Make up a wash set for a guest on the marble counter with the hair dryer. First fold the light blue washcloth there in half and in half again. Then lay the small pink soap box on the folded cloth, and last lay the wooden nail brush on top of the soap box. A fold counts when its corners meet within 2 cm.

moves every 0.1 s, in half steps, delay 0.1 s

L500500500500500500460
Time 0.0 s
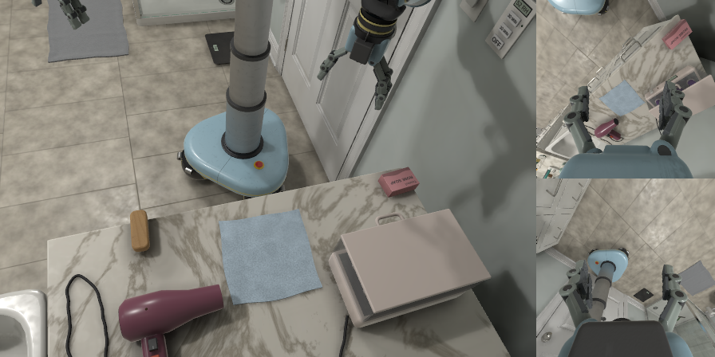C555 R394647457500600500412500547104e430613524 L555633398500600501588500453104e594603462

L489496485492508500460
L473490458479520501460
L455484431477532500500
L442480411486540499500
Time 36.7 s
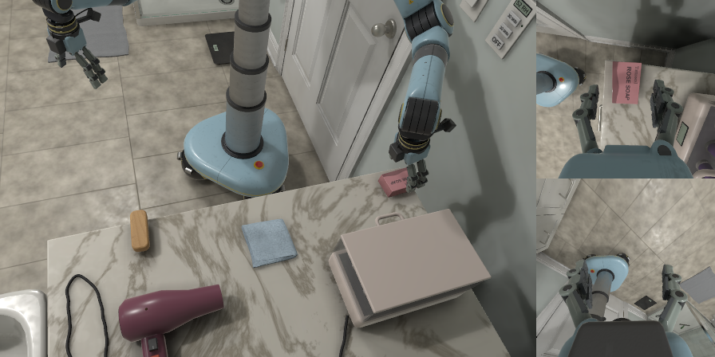C555 R395692457500600500412500547104e430658524 L607692394527596511537500407082e613635464

hold
L502514500
L504530501
L506544501
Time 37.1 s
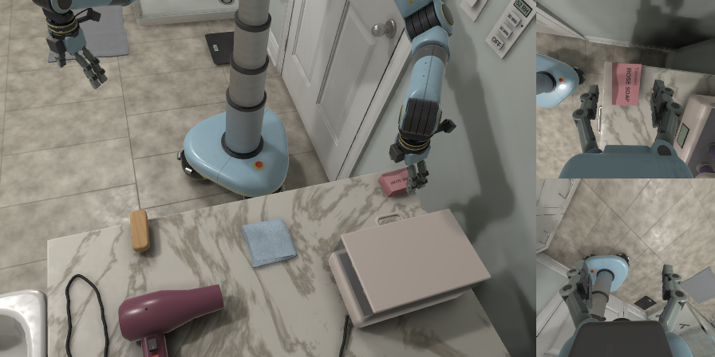C555 R395692457500600500412500547104e430658524 L607695394527596511538500407082e612636464

L508546500500502500500
L506540501
L504528501
hold
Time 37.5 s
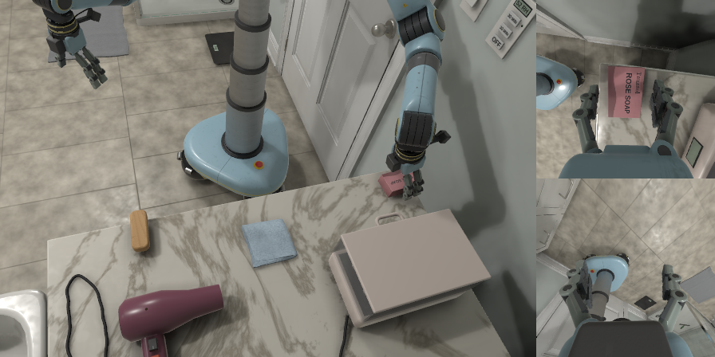C555 R395692457500600500412500547104e430658524 L608703394527596511537500407082e609639465

L502504500500500500500
hold
hold
L500498502500500500481
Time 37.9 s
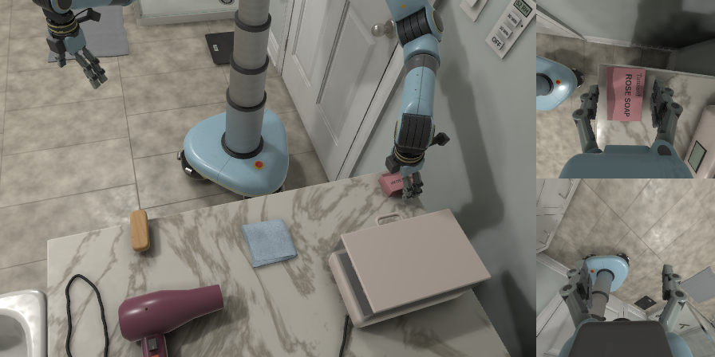C555 R395692457500600500412500547104e430658524 L608703394527596511537500407082e609640465

hold
hold
hold
L500498500500500500488
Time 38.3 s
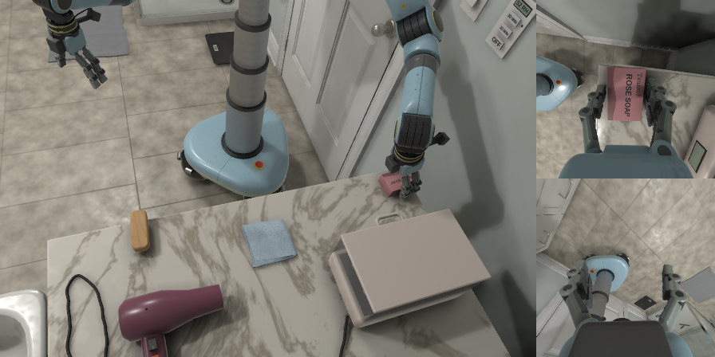C555 R395692457500600500412500547104e430658524 L608703394527596511537500407063e609640465

hold
hold
L500500500
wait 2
L492470498
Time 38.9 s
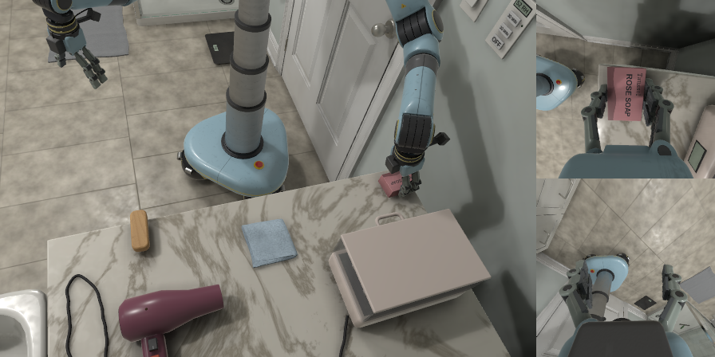C555 R395692457500600500412500547104e430658524 L608703394527596511537501407053e609640465

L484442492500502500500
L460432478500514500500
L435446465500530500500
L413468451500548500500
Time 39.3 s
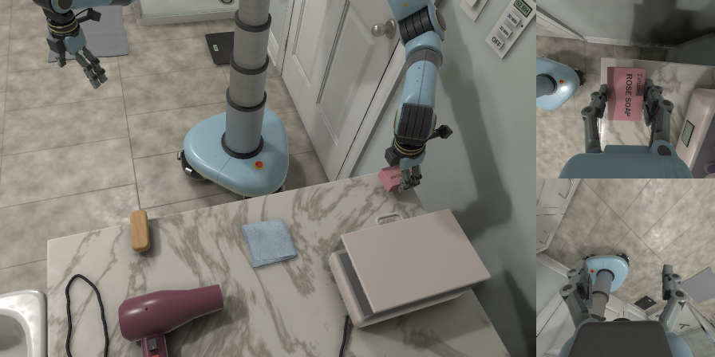C555 R395692457500600500412500547104e430658524 L603693391528596509531500405053e609638463

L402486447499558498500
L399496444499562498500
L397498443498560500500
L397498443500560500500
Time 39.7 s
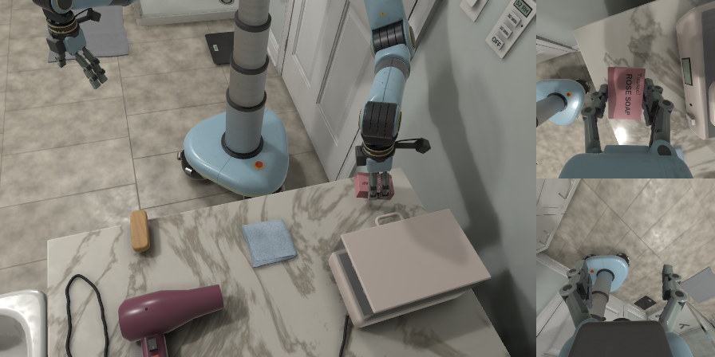C555 R395692457500600500412500547104e430658524 L583690380530595498491500400052e593645457

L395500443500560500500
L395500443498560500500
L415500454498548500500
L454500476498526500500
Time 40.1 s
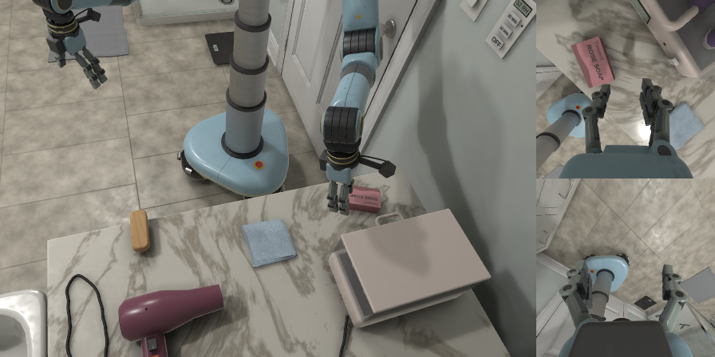C555 R394693457500600500412500547104e430658524 L562690368526596486451501413051e573648451

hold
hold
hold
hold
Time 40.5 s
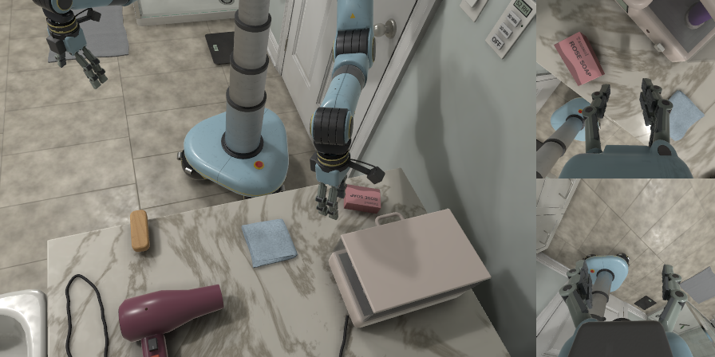C555 R395692457500600500412500547104e430658524 L559690367525595484446501416051e568648450

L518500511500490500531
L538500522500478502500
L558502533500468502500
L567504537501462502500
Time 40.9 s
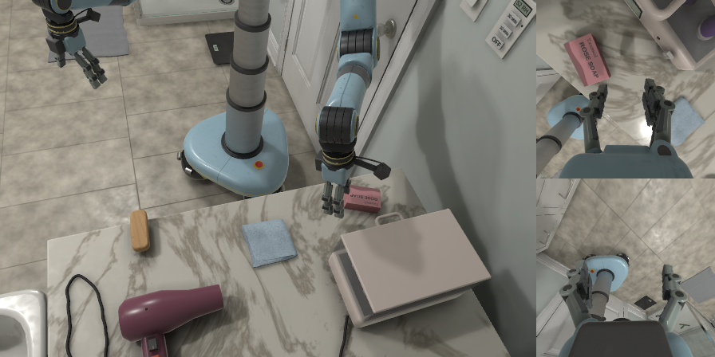C555 R394693457500600500412500547104e430658524 L564691369526596486454500411065e571648451

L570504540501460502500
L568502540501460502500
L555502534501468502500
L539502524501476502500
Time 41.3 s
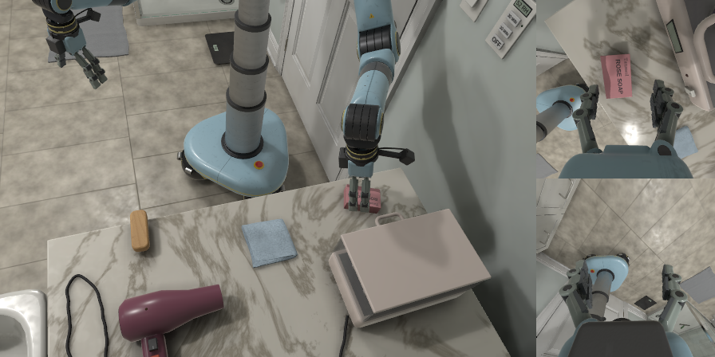C555 R395692457500600500412500547104e430658524 L579691378527596495482500402082e587647456

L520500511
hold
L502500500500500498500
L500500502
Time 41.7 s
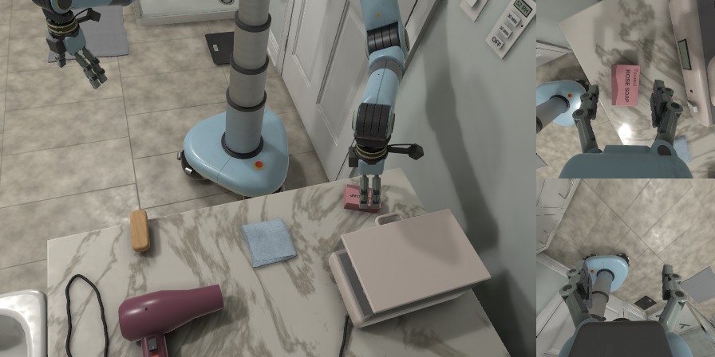C555 R394692457500600500412500547104e430658524 L581692379527596497488500401082e589646456

hold
L500500500
L500512500
L500528500
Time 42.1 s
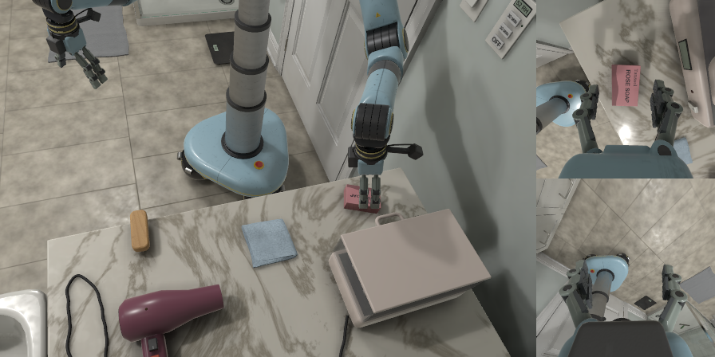C555 R395692457500600500412500547104e430658524 L581692379528596497488500401082e589647456

L500542502
L500546500500498502500
L500540500
L500528500
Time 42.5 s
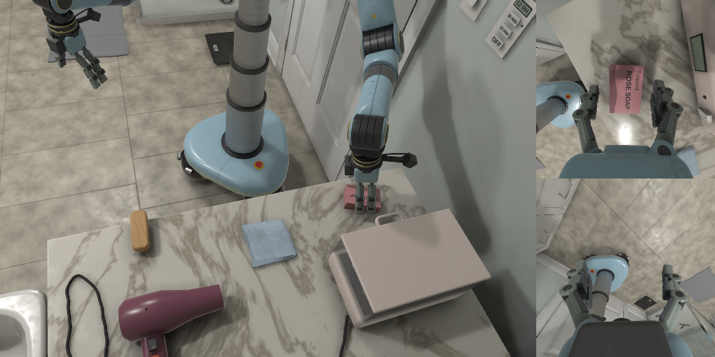C555 R395692457500600500412500547104e430658524 L581700379527596497489500401082e587648457

L500514502
hold
hold
hold
hold
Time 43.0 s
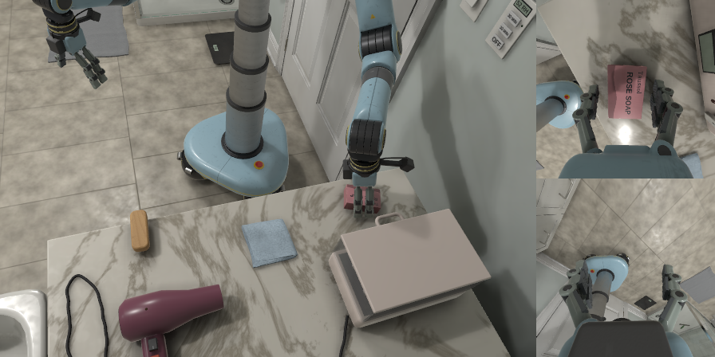C555 R395692457500600500412500547104e430658524 L581703379527596497489500401082e586649458

L500498500500500500481
hold
hold
hold
L500500500500500500488
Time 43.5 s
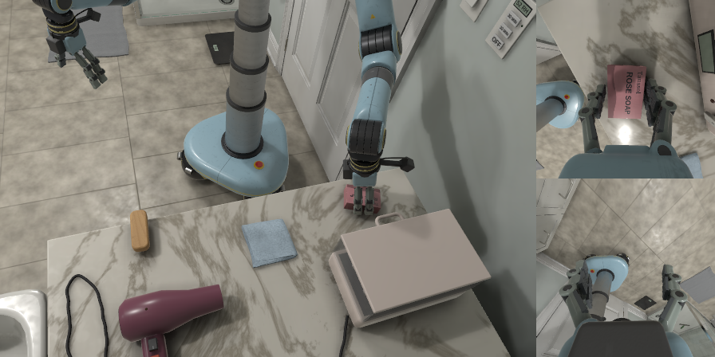C555 R394692457500600500412500547104e430658524 L581703379527596497489500401063e586649458

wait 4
L500500502500500500496
hold
hold
L494474499
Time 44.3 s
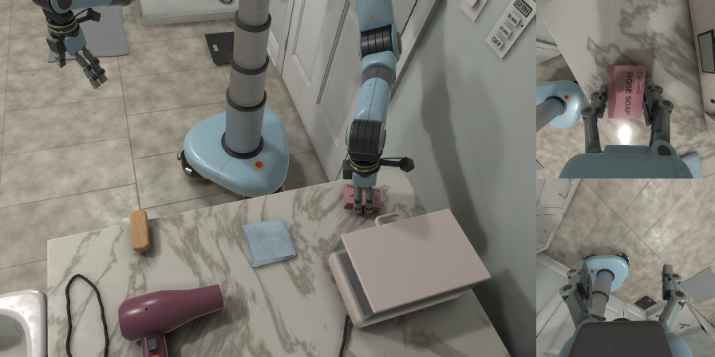C555 R395692457500600500412500547104e430658524 L581703379527596497489500401053e586649458

L485448492500502500500
L464438479498514500500
L442448469500526500500
L421468460500542498500
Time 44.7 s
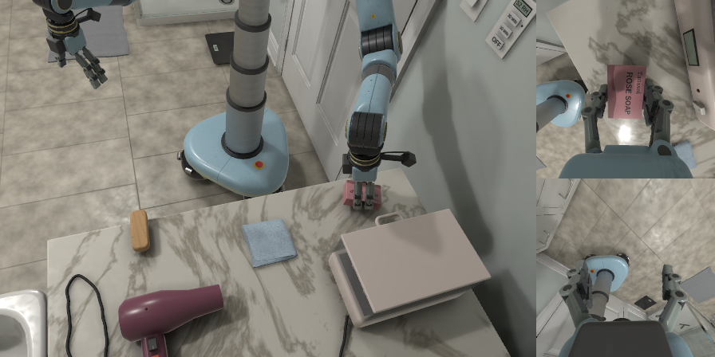C555 R395692457500600500412500547104e430658524 L578695377527596496485500401053e585648456

L413484453500554498500
L407496450498560500500
L405496450498558501500
L405498450498558500500
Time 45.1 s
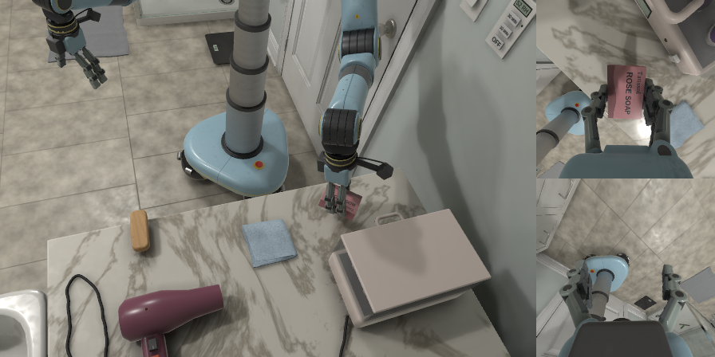C555 R395692457500600500412500547104e430658524 L558691367524596486448501415053e566647449

L405498450498558500500
L405498450498558500500
L405500451498558501500
L411506453498554501500
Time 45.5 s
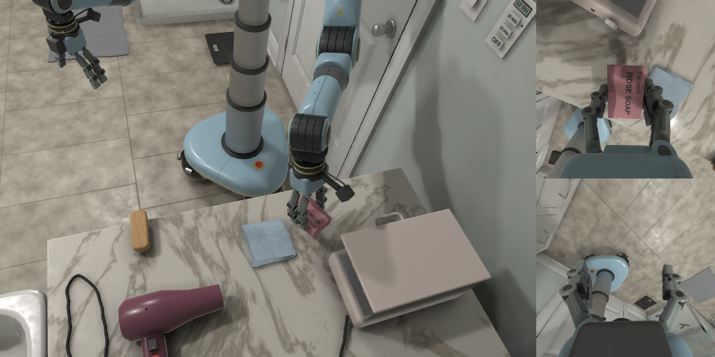C555 R394692457500600500412500547104e430658524 L539691356517596478418501442053e552642444

L420516457498544501500
L440524468498526500500
L464530481
L485520492
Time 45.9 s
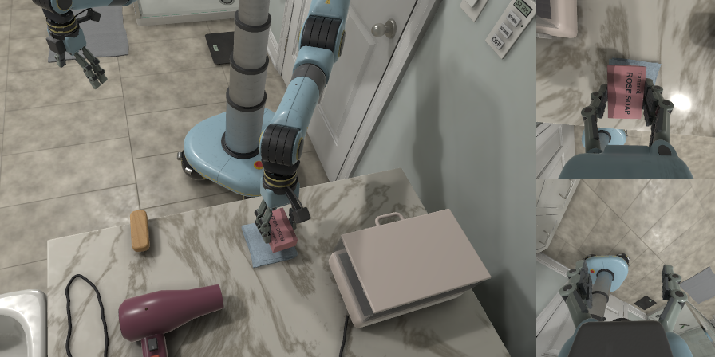C555 R394693457500600500412500547104e430658524 L525695349510596474406501465053e543635439

L496508499500500502500
hold
hold
hold
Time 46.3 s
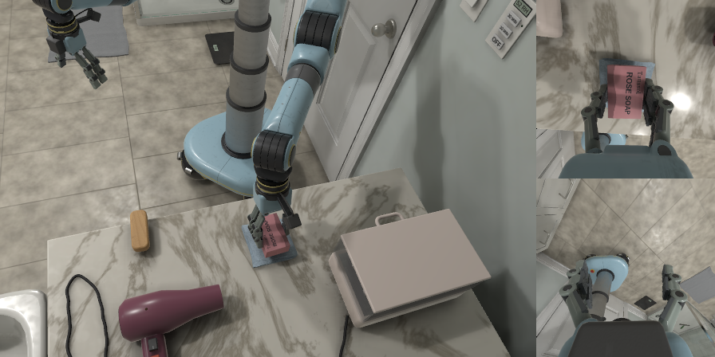C555 R395692457500600500412500547104e430658524 L523697348510596474406500466053e541632438

hold
L502502500
L502506500
L502508500
L500510500
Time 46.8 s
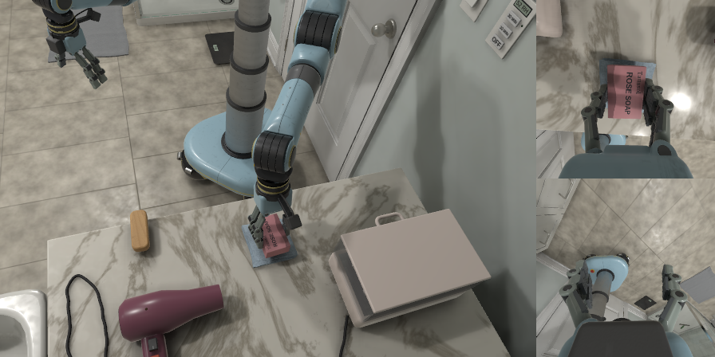C555 R394692457500600500412500547104e430658524 L523698348510596474406500466053e541632438

L500512500
L500510500
L500510500
L500510500
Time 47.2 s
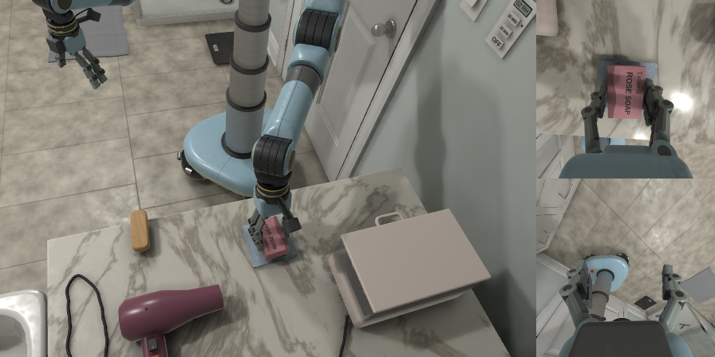C555 R394693457500600500412500547104e430658524 L523701348510596474406500466053e541631438

L500510502
L500498500
hold
hold
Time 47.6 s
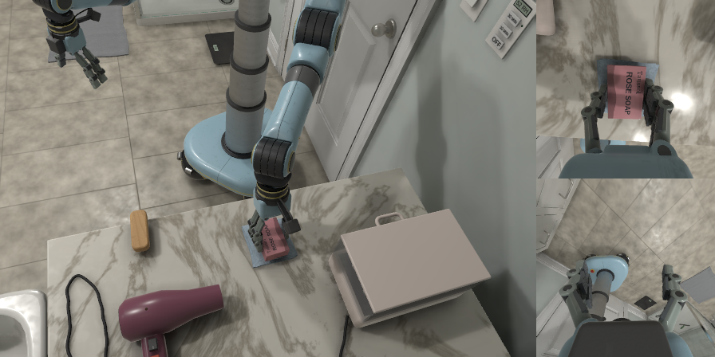C555 R395692457500600500412500547104e430658524 L523702348509596474406500466053e540630437

L501500502
hold
hold
L500500500500500500523
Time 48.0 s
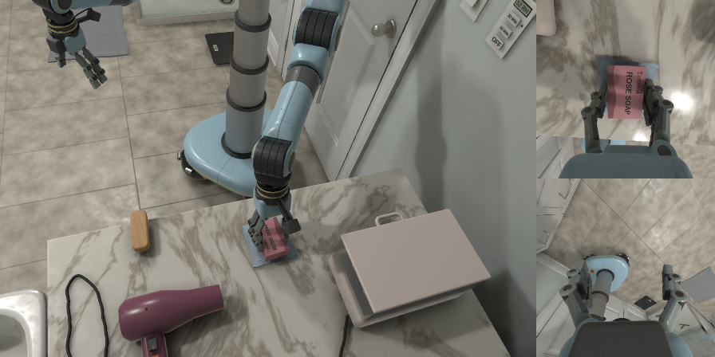C555 R395692457500600500412500547104e430658524 L523702348510596474406500466053e541630437

hold
hold
hold
hold
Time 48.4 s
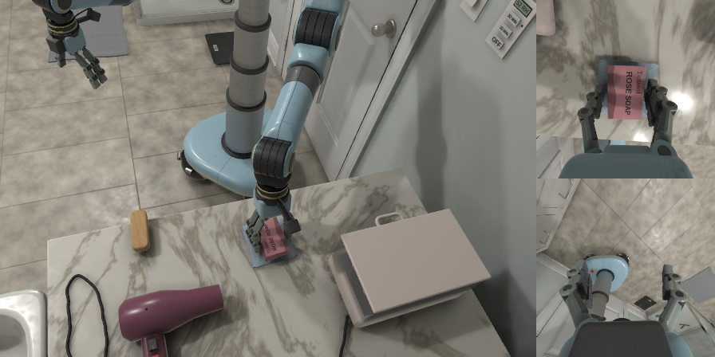C555 R394693457500600500412500547104e430658524 L523702348510596474406500466073e540630437

hold
hold
L501488502
L501474502
L498452501
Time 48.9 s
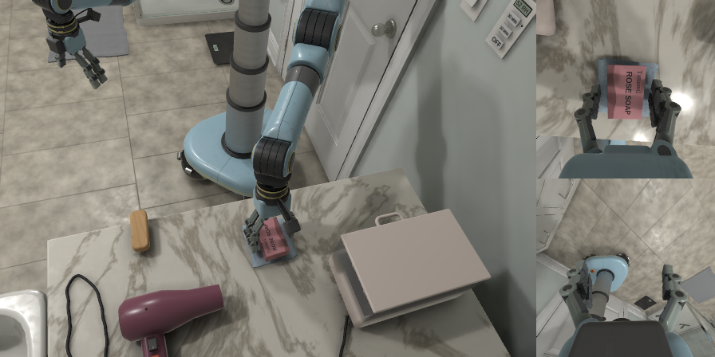C555 R394693457500600500412500547104e430658524 L523700348510596474406500466077e541631438

L494432500498498500493
L475412502494500499500
L450400504488504497500
L423398503484508496500
